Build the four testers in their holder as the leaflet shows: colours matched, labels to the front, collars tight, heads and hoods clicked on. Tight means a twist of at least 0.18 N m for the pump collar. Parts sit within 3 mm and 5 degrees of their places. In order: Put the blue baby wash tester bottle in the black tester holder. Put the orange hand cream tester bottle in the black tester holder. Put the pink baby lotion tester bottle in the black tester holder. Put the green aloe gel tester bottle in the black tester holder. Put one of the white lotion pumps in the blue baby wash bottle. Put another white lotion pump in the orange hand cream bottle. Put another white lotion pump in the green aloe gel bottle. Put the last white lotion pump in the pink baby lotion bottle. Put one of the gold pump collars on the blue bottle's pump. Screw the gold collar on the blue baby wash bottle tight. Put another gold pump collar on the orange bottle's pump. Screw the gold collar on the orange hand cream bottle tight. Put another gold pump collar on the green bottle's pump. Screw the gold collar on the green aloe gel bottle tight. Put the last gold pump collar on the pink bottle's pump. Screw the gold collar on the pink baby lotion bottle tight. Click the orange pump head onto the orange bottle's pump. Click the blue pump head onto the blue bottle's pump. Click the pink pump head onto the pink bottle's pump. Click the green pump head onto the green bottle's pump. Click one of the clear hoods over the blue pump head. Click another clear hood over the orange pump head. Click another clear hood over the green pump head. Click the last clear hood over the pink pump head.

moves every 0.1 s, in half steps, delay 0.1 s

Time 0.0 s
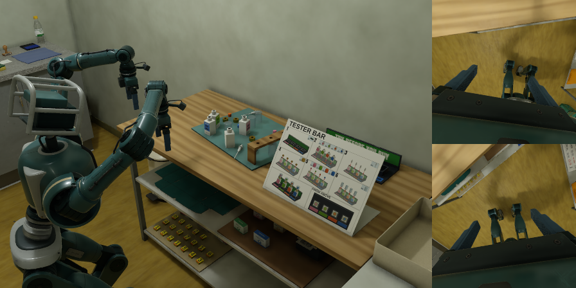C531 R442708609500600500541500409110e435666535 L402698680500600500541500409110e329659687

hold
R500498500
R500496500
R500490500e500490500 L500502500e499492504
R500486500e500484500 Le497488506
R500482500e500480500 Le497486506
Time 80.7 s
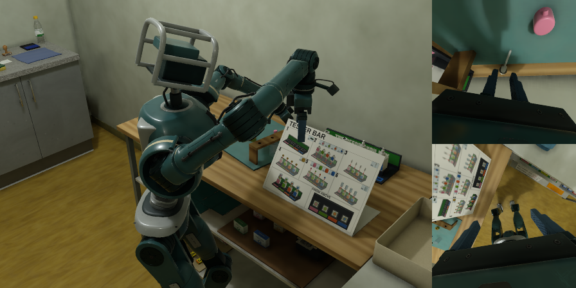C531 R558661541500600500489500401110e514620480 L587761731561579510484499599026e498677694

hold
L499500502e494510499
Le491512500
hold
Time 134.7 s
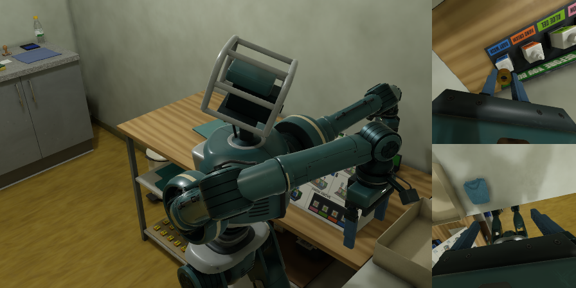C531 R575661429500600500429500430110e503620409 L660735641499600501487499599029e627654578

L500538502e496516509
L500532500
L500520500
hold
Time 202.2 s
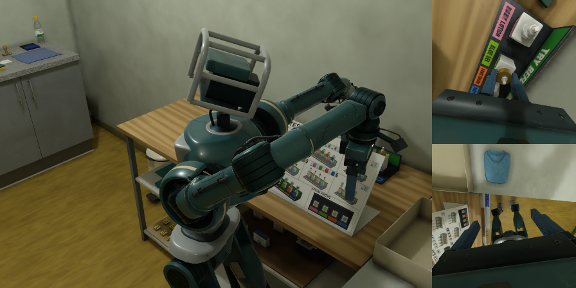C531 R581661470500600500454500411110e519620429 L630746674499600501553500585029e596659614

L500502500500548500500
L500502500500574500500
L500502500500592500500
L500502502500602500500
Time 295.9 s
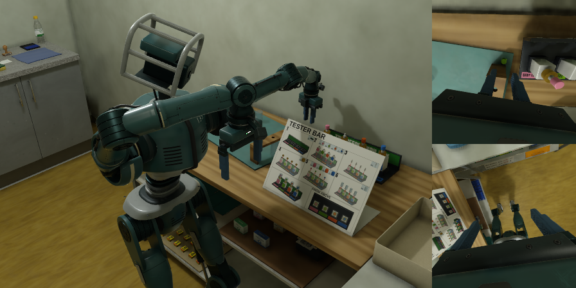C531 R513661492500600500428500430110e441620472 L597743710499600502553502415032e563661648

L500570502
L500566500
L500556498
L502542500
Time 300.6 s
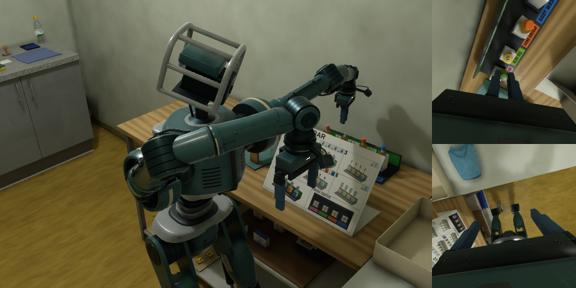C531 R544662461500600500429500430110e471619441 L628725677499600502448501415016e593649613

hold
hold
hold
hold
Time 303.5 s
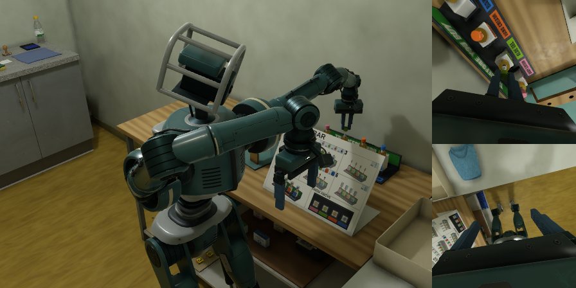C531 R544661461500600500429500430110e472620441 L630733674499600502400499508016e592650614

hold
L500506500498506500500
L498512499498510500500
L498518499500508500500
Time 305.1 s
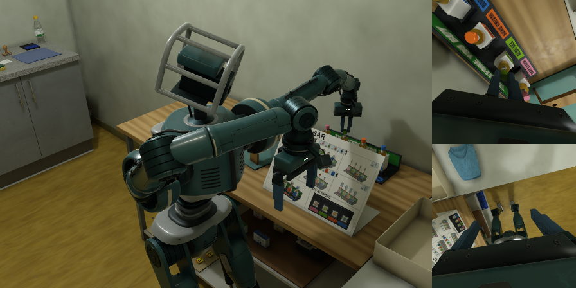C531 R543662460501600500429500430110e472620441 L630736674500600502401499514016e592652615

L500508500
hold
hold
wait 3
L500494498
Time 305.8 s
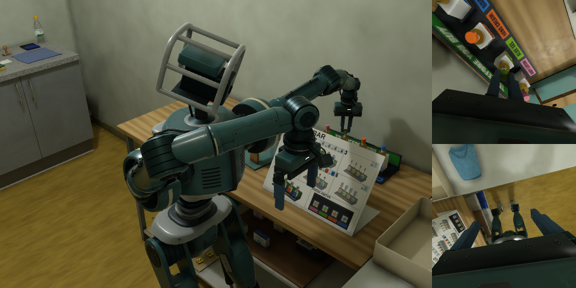C531 R543661460500600500429500430110e472620441 L630736674499600502401499514016e592652615

L500484498
L500486500
hold
hold
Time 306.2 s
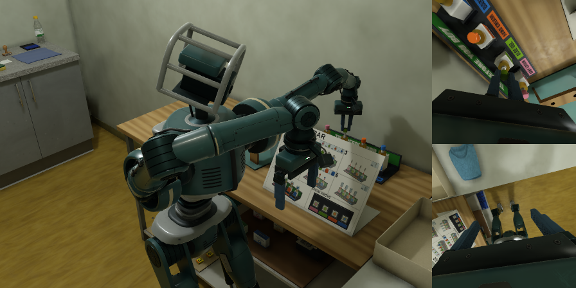C531 R544661461500600500429500430110e472620441 L630734674499600501401499513016e592650615

hold
hold
L500498500
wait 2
L501502498500502500500
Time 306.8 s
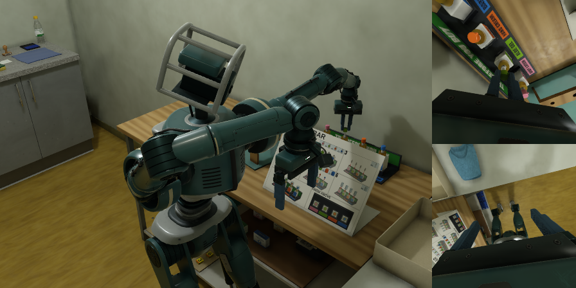C531 R544661461500600500429500430110e472620441 L630734674499600501401499513016e592650614

L503504497
L501510498
L500518500
L500520500500502500500
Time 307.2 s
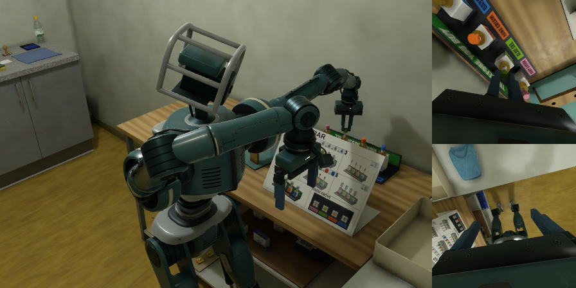C531 R544661461500600500429500430110e472620441 L630735673499600501401499514016e592651615

L500516500
L500518500
L500522500
L500522500
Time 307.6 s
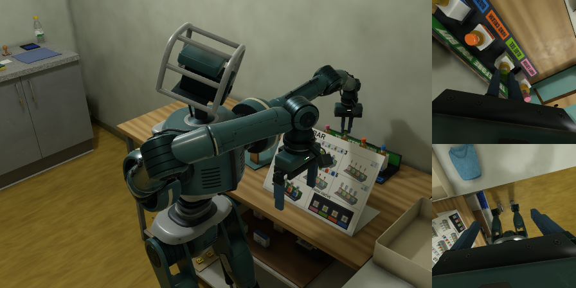C531 R543661460500600500429500430110e472619441 L630737673499600502401499515016e592652615

L498524500
hold
hold
L500508500
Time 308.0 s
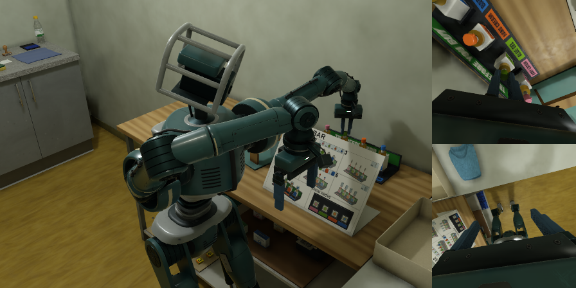C531 R543661460500600500429500430110e472620441 L630738673499600502401499516016e592653615

L500500500
L500494500
L500490498
hold
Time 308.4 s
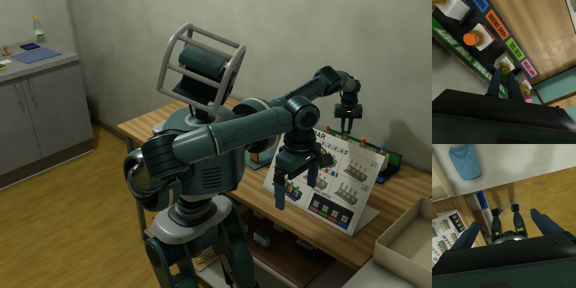C531 R544661461500600500429500430110e472620441 L630738674499600501401499515016e592653615

hold
hold
hold
hold
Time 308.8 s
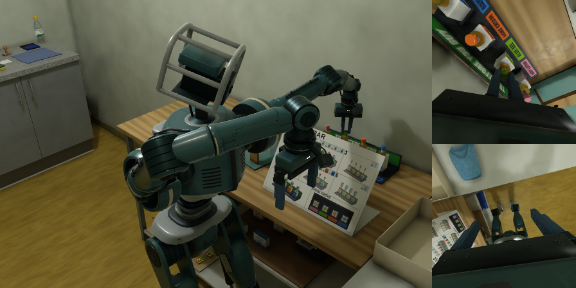C531 R544661461500600500429500430110e472620441 L630737673499600501401499515016e592652615

L498504500
L500510502500500500512
L500508500
L500502500
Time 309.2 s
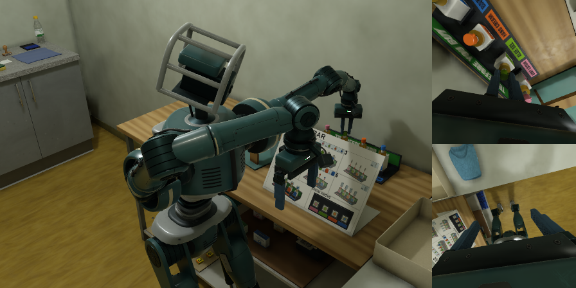C531 R544661461500600500429500430110e472620441 L630738673499600501401499515022e592653615

hold
hold
hold
L500482500
L500464498500496500524
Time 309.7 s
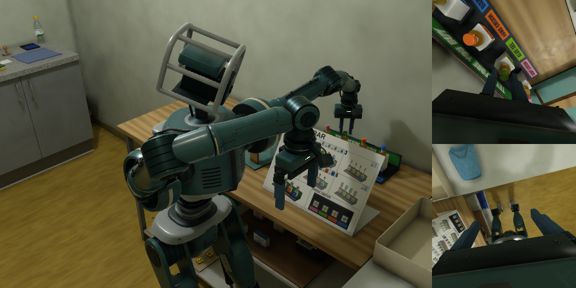C531 R544661461500600500429500430110e472620441 L630738673499600501401499515028e592653615

L497462497496478501500
L491474496490458500500
L485484495485438497500
L478490493483424496500
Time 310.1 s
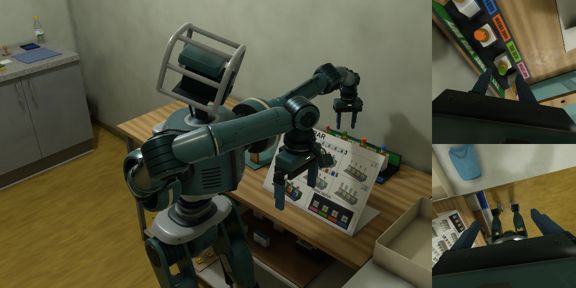C531 R544661461500600500429500430110e472620441 L629731673500600497400500493052e592650614

L474494494482418494500
L476498493481416490500
L481502496485416487500
L481504498486416485500
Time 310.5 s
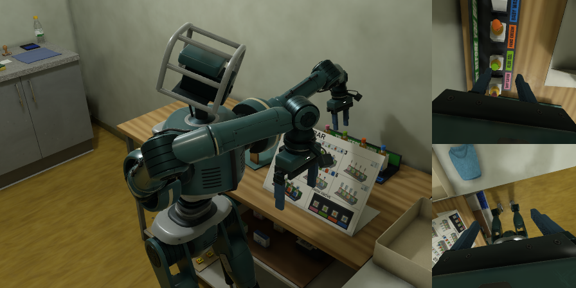C531 R544661461500600500429500430110e472620441 L624730671512598487423501436052e591647615

L482506500488416482500
L484506502491416481500
L482504504495416481500
L482504504497416480500
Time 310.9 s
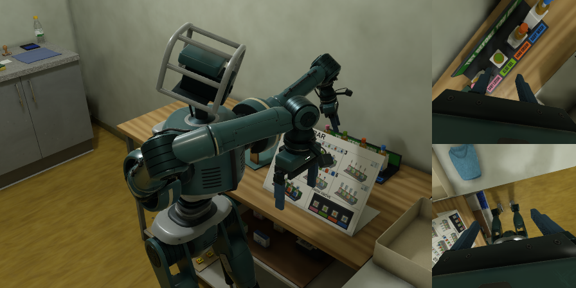C531 R544661461500600500429500430110e472620441 L620731672533594494478502403052e589640613

L481506507502418481500e498468476
L481506509506418480500
L480506511508416482500
L480506509510418483500
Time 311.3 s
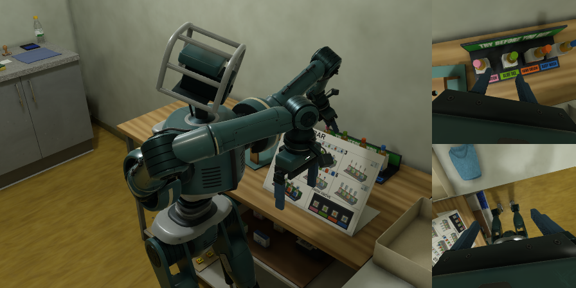C531 R544661461500600500429500430110e472619441 L616732673544587522541502409052e588633608

L476504510513418485500e517494459
L469504509515416486500e542518436
L467506510518416490500e557540421
L467506508519416491500
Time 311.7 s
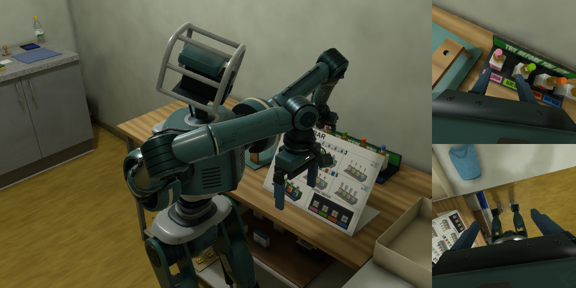C531 R544661461500600500429500430110e472619441 L610733675529579554587502450052e591631599

L465506506519414495500
L464506502520416497500
L459510500521416501500
L456512496519416504500e519558493
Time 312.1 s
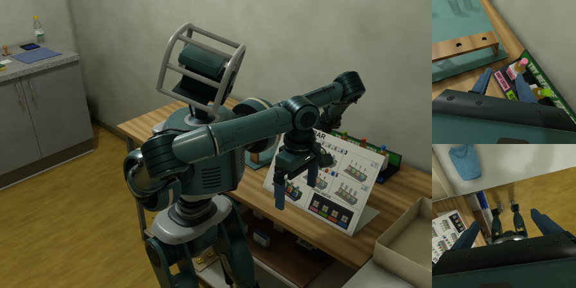C531 R544661461500600500429500430110e472619441 L602734677490568573599501512052e602645582

L455510494518414508500e505536538
L451508493517416510500e494526571
L438516488515426511500e487522583
L425526485511440512500e481518583
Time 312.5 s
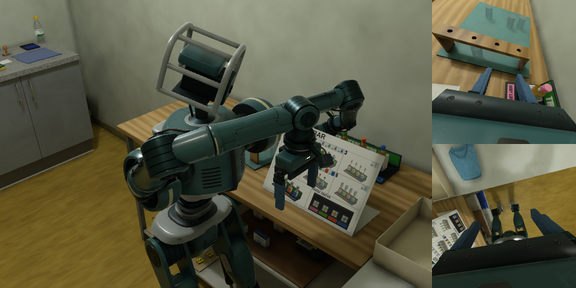C531 R544662461500600500429500430110e472619441 L592737675444556560573499568052e604654587

L415534487506466507500e480506564
L411540490e482496545
L426534493e485494532
L449524494e489498523
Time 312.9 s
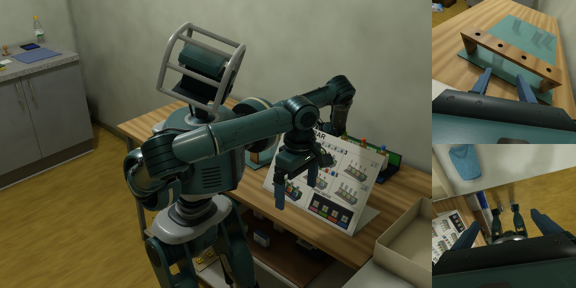C531 R544662461500600500429500430110e472619441 L574745673430552549557499582052e601656602

L474514496e493498514
Le495498512
hold
hold
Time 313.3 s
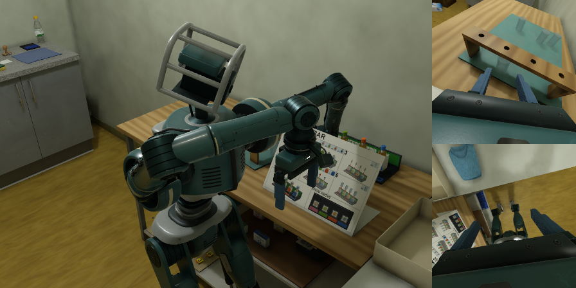C531 R544661461500600500429500430110e472619441 L569747673430552549557499582052e599655605

hold
L474518519e485510532
L448536533498498500500e473522558
L446540533e475528551
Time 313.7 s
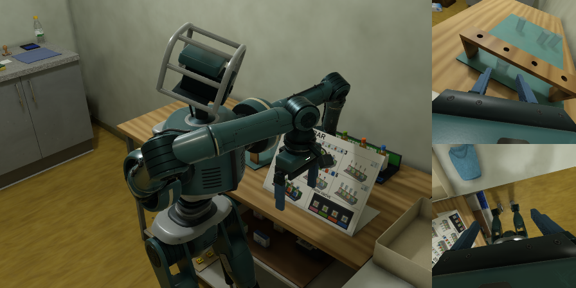C531 R544662460500600500429500430110e472619441 L565750675430552549557499582052e597656608

L457532529
L470524520
L477516514
L486512510
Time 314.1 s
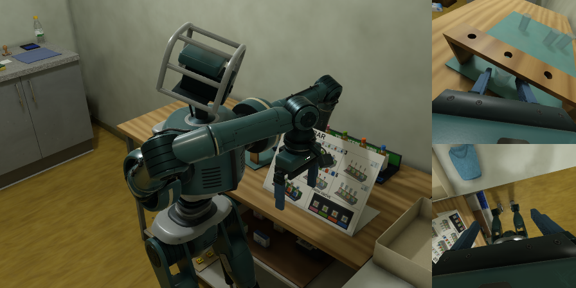C531 R544661461500600500429500430110e472619441 L556756681429552548556500583052e593662617

L489508507
hold
hold
L500500500500500500460
L500500500500500500460
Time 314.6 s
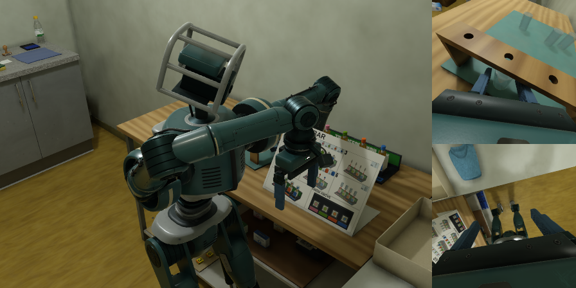C531 R544661461500600500429500430110e472619441 L555757682429552548556500583052e593663618

L500500500500500500460
L500500500500500500460
L500500500500500500490
L500500500500500500490
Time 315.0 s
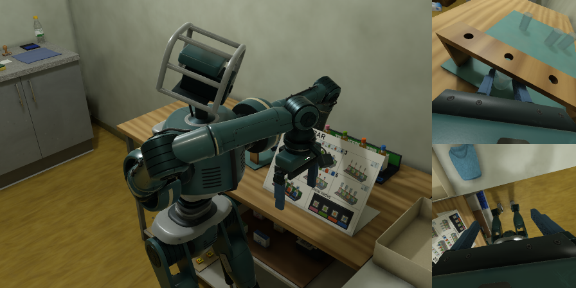C531 R544661461500600500429500430110e472619441 L554757682429552548556500583037e593663618

L500500500500500500490
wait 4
L519496493
L538492485
L553488479
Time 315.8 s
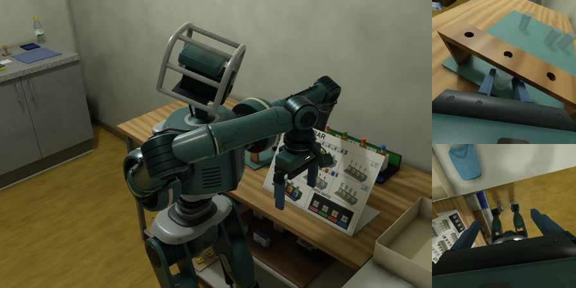C531 R544661461500600500429500430110e472619441 L557757681429552548556500583036e593663618

L554484477
L538472485
L513458495
L504446499
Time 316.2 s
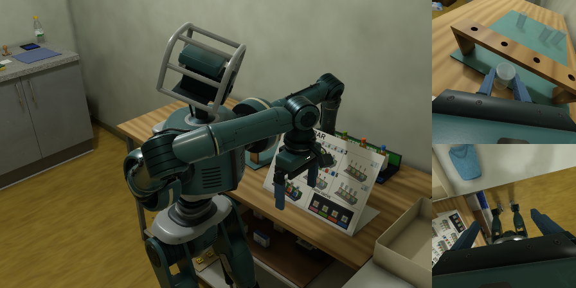C531 R544661461500600500429500430110e472619441 L566752677429552548556500583036e594659615

L514438499
L540426497
L571418496
L601428492
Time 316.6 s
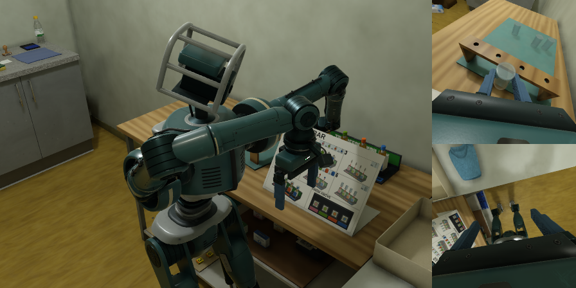C531 R544661461500600500429500430110e472619441 L573737677430552548556500583036e596650608

L619446492502502501500
L627462490502506501500
L629472490500514500500
L611478492500542500500
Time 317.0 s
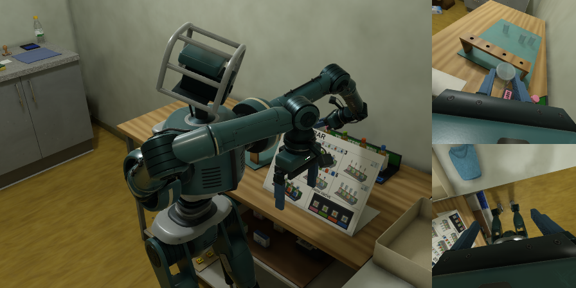C531 R544661461500600500429500430110e472619441 L599726674431552551559499581036e596647606

L596482496500574500500
L586484492500588500500
L580484489500590500500
L573486487500586500500
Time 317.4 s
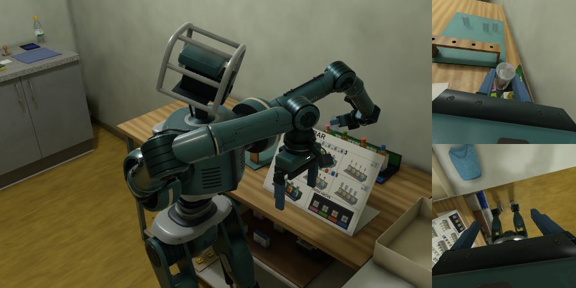C531 R544661460500600500429500430110e472619441 L618722672460551576588500547036e598642597

L566488482500582500500e498466433
L553490481500568500500e502482440
L537494483498550500500e506496449
L530496487498540500500e498490482
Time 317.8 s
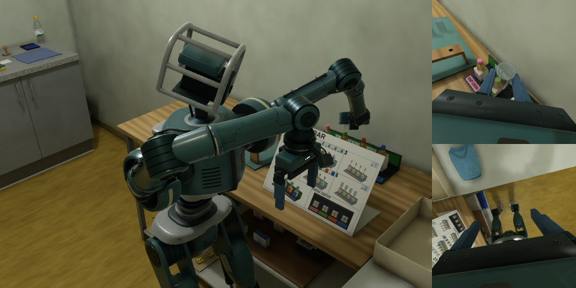C531 R544661461500600500429500430110e472619441 L633719668513551585599501484036e598634582

L528496487500540502500e478470530
L529494485500544500500e456454576
L536492479500552500500e443452598
L543492473500558500500e439464599
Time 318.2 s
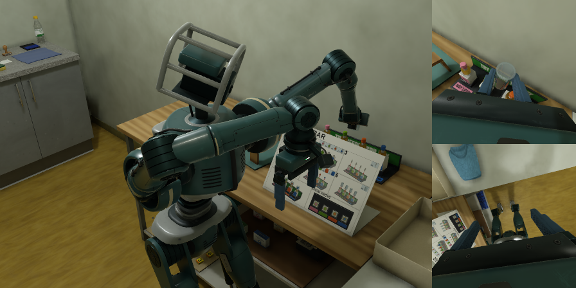C531 R544661461500600500429500430110e472619441 L639718665538552576589502454036e593629587

L539494474500554500500e443478588
L526496479500540500500e447490578
L518496488500526500500e440498584
L514496490500522500500e429510597
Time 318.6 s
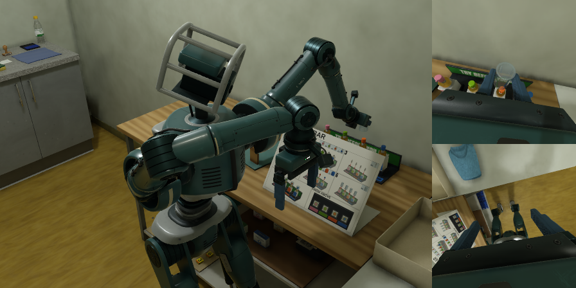C531 R544661461500600500429500430110e472619441 L646717660561553559568502427036e581623606

L514496490500520500500e419524601
L514498489500520500500e420538595
L513498487500520498500e425546584
L513498487500522498500e432550570
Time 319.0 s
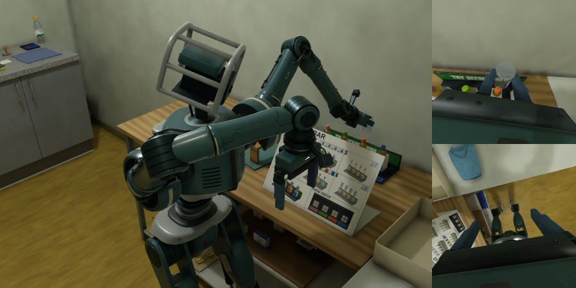C531 R544661461500600500429500430110e472619441 L648717657569553549556502417036e565628627

L511498487500522500500e441550555
L517498484500528500500e442556551
L525496476500540500500e445562546
L531498468500550500500e458552532
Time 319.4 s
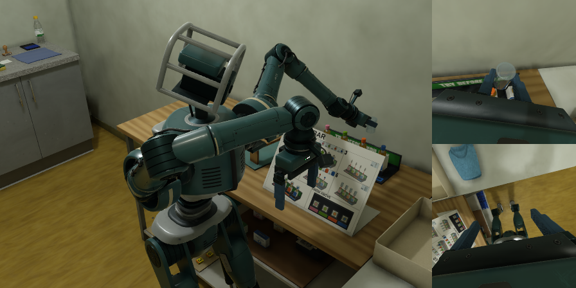C531 R544661461500600500429500430110e472619441 L652717653578553534539502408036e552639641

L532500464500556500500e480540519
L537512456500566502500
L538524452498572500500
L526534463498564500500e544528496
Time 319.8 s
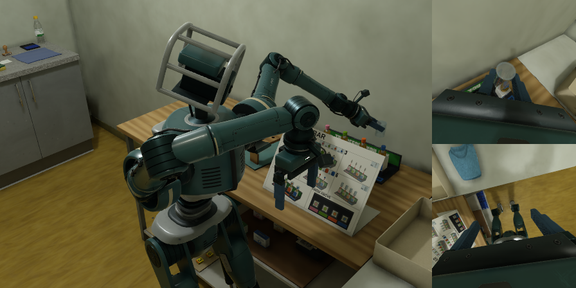C531 R544661460500600500429500430110e472619441 L659719645584554496494502400036e548649646

L513540476500548500500e549520490
L505540488500524498500e534522494
L501542496500508500500e520522497
L500542500e516520498
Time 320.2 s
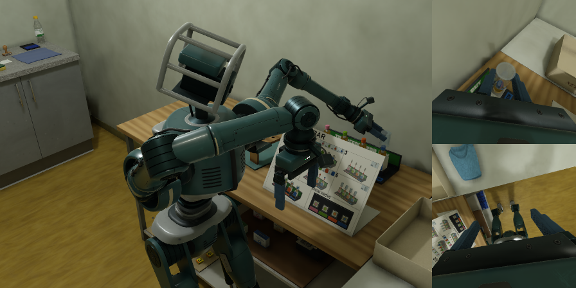C531 R544661461500600500429500430110e472619441 L662728640579554471465501406036e557655644

L500536500e514514497
L500520498
hold
hold
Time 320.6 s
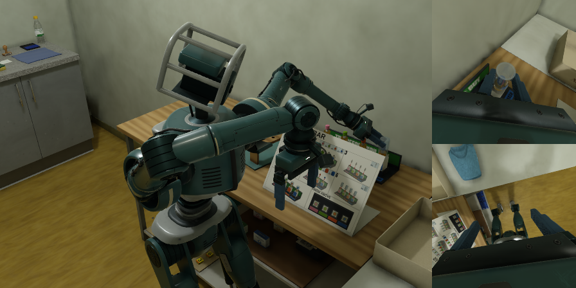C531 R544661461500600500429500430110e472619441 L662734640579555471465501406036e560658644

L500500502
hold
hold
hold
L499500502500500498500
